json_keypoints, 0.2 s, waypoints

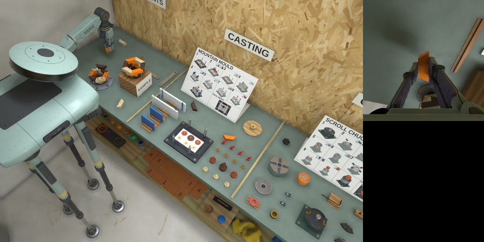R 690 352 116, 1 1 -100, 28 -96 0, 22. Base. Camera -206 -911 1318, 49 34 -81, 62 -78 5
{"arm": {"points": [688.5, 350.8, 235.6, 683.9, 372.1, 115.7, 696.0, 331.5, 115.5]}, "base": [0.0, 0.0, 0.000]}

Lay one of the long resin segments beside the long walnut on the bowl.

{"arm": {"points": [645.8, 312.8, 268.2, 638.0, 327.2, 148.2, 654.2, 298.7, 148.3]}, "base": [0.0, 0.1, 0.000]}
